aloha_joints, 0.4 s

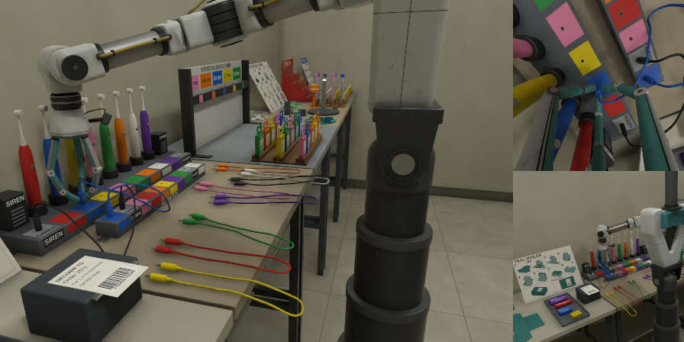R joints 78 16 -96 70 81 -77 -64, 674 -47 58, 1 0 -100, -49 87 0, 8, tips 0 -11 198, 9 6 198, -8 6 198. Torso joints 432. Base. Camera 45 644 391, 28 -91 -31, -96 -29 -1
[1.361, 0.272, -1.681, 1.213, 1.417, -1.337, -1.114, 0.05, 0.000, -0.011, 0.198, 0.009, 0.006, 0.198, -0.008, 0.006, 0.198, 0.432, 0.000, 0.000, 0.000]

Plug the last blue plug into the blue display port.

[1.363, 0.273, -1.679, 1.215, 1.418, -1.342, -1.112, 0.13, 0.000, -0.016, 0.199, 0.016, 0.009, 0.200, -0.016, 0.009, 0.200, 0.432, 0.000, 0.000, 0.000]
